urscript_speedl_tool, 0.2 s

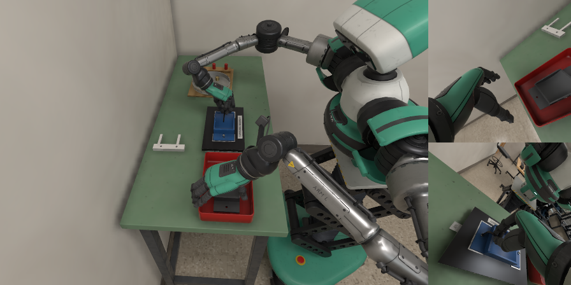R 32 625 808, 9 99 -6, 99 -9 -13, 0, tips 16 39 124, 23 53 126, 7 54 125, -10 43 56, -22 42 51. L 8 527 344, 0 100 0, 100 0 -8, 96, tips 15 10 124, 21 -102 125, 4 -104 125, -12 -104 121, -28 -102 104. Base. Camera 695, -1 71 71, 100 2 0

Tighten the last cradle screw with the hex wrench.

speedl(in_tool([-0.001, -0.002, 0.001, 0.01, 0.00, 0.04]), a=5) # right
rq_move(255) # right
set_thumb([-0.005, -0.003, 0.003]) # right
set_index([-0.001, 0.005, 0.004]) # right
set_middle([0.000, 0.000, 0.000]) # right
set_ring([0.000, 0.000, 0.000]) # right
set_little([0.000, 0.000, 0.000]) # right
speedl(in_tool([0.000, 0.000, 0.000, 0.00, 0.00, 0.00]), a=5) # left
rq_move(0) # left
set_thumb([0.000, 0.000, 0.000]) # left
set_index([0.000, 0.000, 0.000]) # left
set_middle([0.000, 0.000, 0.000]) # left
set_ring([0.000, 0.000, 0.000]) # left
set_little([0.000, 0.000, 0.000]) # left
set_base([0.000, 0.000, 0.00])
